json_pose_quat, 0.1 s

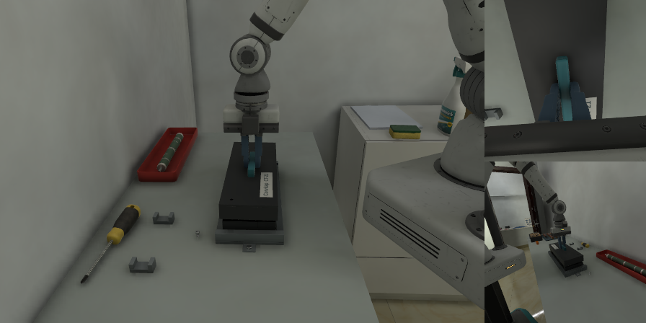R 305 379 98, 0 0 -100, -46 -89 0, 13. Base. Camera -323 661 422, 84 -35 -43, -39 -92 -2
{"arm": {"position": [0.305, 0.379, 0.098], "rotation": [0.001, -0.971, 0.238, 0.002], "gripper": 0.013}, "base": [0.000, 0.000, 0.000]}

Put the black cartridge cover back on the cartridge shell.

{"arm": {"position": [0.306, 0.379, 0.095], "gripper": 0.000}}
